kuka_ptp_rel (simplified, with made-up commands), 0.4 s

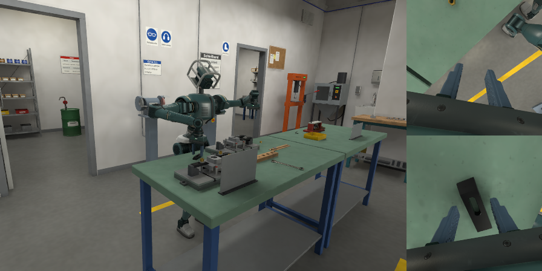R joints 95 82 -106 118 -95 80 115, 361 -380 31, 0 -1 -100, -98 -19 0, 52. L joints 79 84 -55 124 -77 110 -22, 322 365 198, 1 0 -100, -89 -45 -1, 38. Torso joints 400. Base. Camera 1372 -1460 502, -65 73 -23, 74 67 3

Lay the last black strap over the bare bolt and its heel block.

R: PTP_REL {A1 -2.08, A2 -0.94, A3 -0.96, A4 0.79, A5 -1.89, A6 -2.54, A7 -4.64}
